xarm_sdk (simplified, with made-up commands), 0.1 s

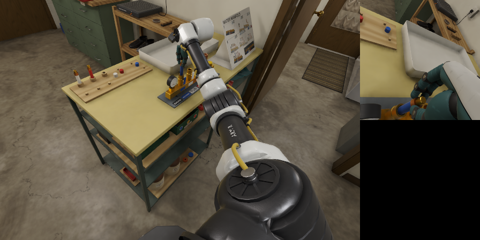R 561 -671 184, 7 -4 -100, 86 -50 8, 9, tips 15 34 124, 24 57 124, 5 59 125, -10 43 56, -22 42 51. Base. Head -50 44. Camera 99 -66 606, 40 -55 -73, -76 -64 6
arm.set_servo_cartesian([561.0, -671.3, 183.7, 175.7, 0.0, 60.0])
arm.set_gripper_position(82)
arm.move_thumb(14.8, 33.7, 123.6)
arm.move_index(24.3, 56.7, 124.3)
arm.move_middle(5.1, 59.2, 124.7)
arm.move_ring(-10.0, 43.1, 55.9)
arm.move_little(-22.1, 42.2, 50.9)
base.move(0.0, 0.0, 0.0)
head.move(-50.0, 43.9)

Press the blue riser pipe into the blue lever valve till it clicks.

arm.set_servo_cartesian([559.5, -670.6, 164.2, 176.4, -0.1, 60.0])
arm.set_gripper_position(0)
arm.move_thumb(17.3, 58.3, 113.6)
arm.move_index(21.2, 46.6, 120.8)
arm.move_middle(5.1, 45.7, 118.9)
arm.move_ring(-10.2, 42.8, 55.9)
arm.move_little(-21.8, 42.3, 50.9)
base.move(0.0, 0.1, 0.0)
head.move(-49.9, 43.9)
